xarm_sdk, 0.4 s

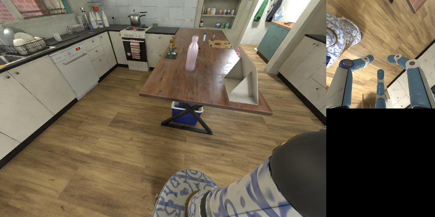R 260 -273 367, 15 -19 -97, 13 -97 21, 38, tips 0 -27 147, 23 13 146, -23 14 146. Base. Head 11 46. Camera 20 168 557, 69 13 -72, 19 -98 0
arm.set_servo_cartesian([260.0, -273.3, 366.7, 167.6, -6.8, 9.0])
arm.set_gripper_position(225)
arm.move_thumb(0.0, -27.1, 146.6)
arm.move_index(22.8, 13.3, 146.0)
arm.move_middle(-23.3, 13.6, 146.4)
base.move(0.0, 0.0, 0.0)
head.move(11.0, 45.7)

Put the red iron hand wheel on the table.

arm.set_servo_cartesian([259.7, -274.4, 366.6, 167.7, -6.9, 9.0])
arm.set_gripper_position(226)
arm.move_thumb(0.0, -27.7, 146.4)
arm.move_index(22.9, 13.4, 146.1)
arm.move_middle(-23.5, 13.4, 147.2)
base.move(0.6, -40.1, 3.0)
